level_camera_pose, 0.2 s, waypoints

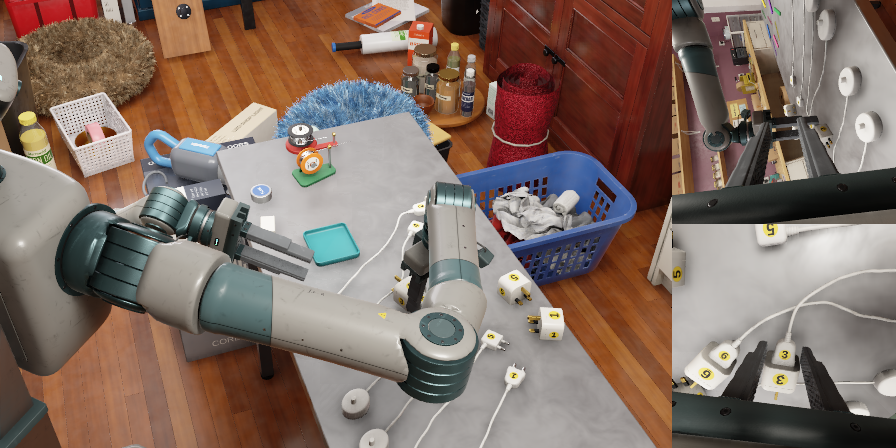R 137 1117 1083, -12 98 13, -75 0 -66, 47. L -81 985 1044, 93 29 -24, -28 96 8, 37. Camera 1151, -2 65 76, 100 2 0
R534779521488598513425500434047 L480746511593529476472596508037

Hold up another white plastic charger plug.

R534776521488598514425500434047 L481747510593529477472596508037
